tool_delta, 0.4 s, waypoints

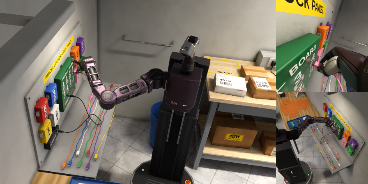R -307 993 1524, -48 87 9, 9 -6 99, 1, tips 12 31 104, 13 51 105, 6 37 53, -8 36 47, -18 35 43. Base. Camera 2152, 5 59 80, 100 -8 0

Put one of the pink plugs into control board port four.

R516494510500501500499t507532482i508466480m500500501r500500500l500500500 B500500500
